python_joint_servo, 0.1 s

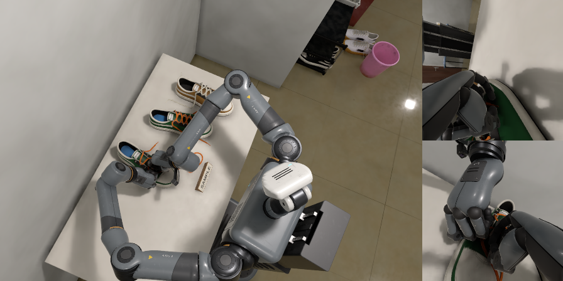R joints 84 48 -96 114 -143 61 -75, 491 -3 67, 7 15 -99, 100 4 8, 0, tips 17 40 107, 24 49 108, 6 45 63, -14 43 56. L joints 75 47 -97 74 -44 72 8, 508 41 66, 16 -55 -82, 98 -2 20, 4, tips 17 -32 108, 25 -60 109, 6 -43 75, -13 -40 67. Torso joints 659. Base. Camera 238 274 1452, 8 -35 -93, -86 -50 11
right.servo_j([1.460, 0.844, -1.670, 1.991, -2.502, 1.060, -1.311])
right.gripper.move(0.000)
right.move_thumb(0.017, 0.040, 0.107)
right.move_index(0.024, 0.049, 0.108)
right.move_middle(0.006, 0.045, 0.063)
right.move_ring(-0.014, 0.043, 0.056)
left.servo_j([1.312, 0.818, -1.689, 1.285, -0.769, 1.255, 0.138])
left.gripper.move(0.004)
left.move_thumb(0.017, -0.032, 0.108)
left.move_index(0.025, -0.060, 0.109)
left.move_middle(0.006, -0.043, 0.075)
left.move_ring(-0.013, -0.040, 0.067)
torso.move(0.659)
base.move(0.000, 0.000, 0.000)

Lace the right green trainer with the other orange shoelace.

right.move_thumb(0.018, 0.044, 0.105)
right.move_index(0.024, 0.045, 0.106)
right.move_middle(0.006, 0.045, 0.064)
left.servo_j([1.310, 0.808, -1.690, 1.275, -0.770, 1.252, 0.136])
